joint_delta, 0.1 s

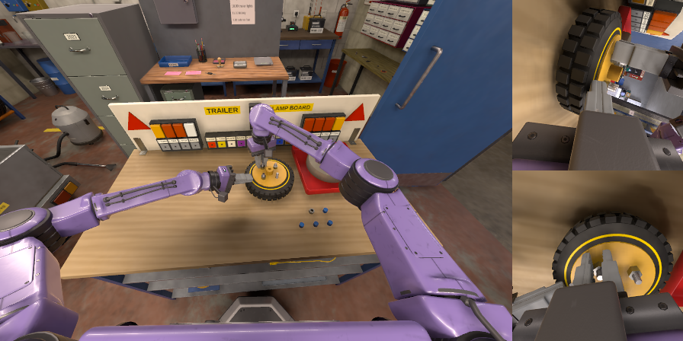R joints 88 7 96 54 -58 -114 63, 613 -29 73, 1 0 -100, 37 -93 0, 16. L joints 79 52 82 108 -50 -13 42, 542 21 67, 37 -86 -36, 14 -33 93, 0. Torso joints 734. Base. Head -1 48. Camera 130 -2 569, 67 -1 -74, -1 -100 0

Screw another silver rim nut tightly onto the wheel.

R528510445515540535849484 L508499487497495499508501 B500500500
